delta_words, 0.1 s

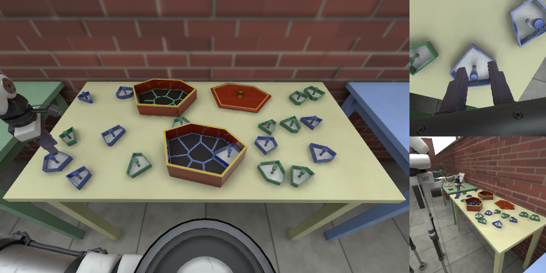R -502 484 368, 1 100 0, 50 -1 -86, 28. Base. Head 0 50. Camera 582, 0 76 65, 100 0 0

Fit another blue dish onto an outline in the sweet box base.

R left 30 down 24 ccw 5 B500500500
